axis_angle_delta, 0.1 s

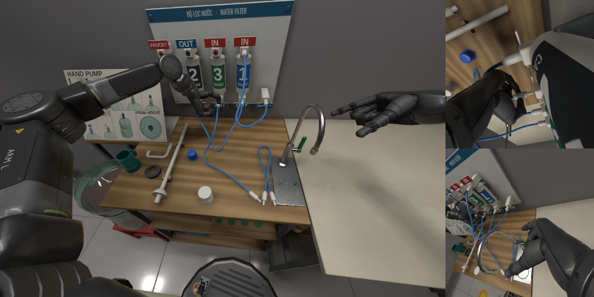R 525 -157 245, -28 81 -52, 95 15 -28, 72, tips 15 -12 123, 15 106 124, 6 44 74, -10 40 66, -21 39 60. L 653 205 152, 46 -84 -30, 21 -23 95, 2, tips 17 -34 106, 18 -57 109, 7 -45 62, -10 -44 55, -22 -42 51. Base. Head 18 39. Camera 175 26 482, 61 24 -75, 30 -95 -6

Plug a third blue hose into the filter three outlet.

right position: 0.0 0.0 0.0; gripper: 7.2; thumb: 0.0 0.0 0.0; index: 0.0 0.0 0.0; middle: 0.0 0.0 0.0; ring: 0.0 0.0 0.0; little: 0.0 0.0 0.0
left position: 0.7 0.2 -0.1; rotation: -0.07 0.81 0.58 0.1; gripper: 0.0; thumb: 0.1 -1.1 -0.5; index: 0.2 1.1 -0.7; middle: 0.0 0.0 0.0; ring: 0.0 0.1 0.0; little: 0.0 0.0 0.0
base: 0.0 0.0 0.0
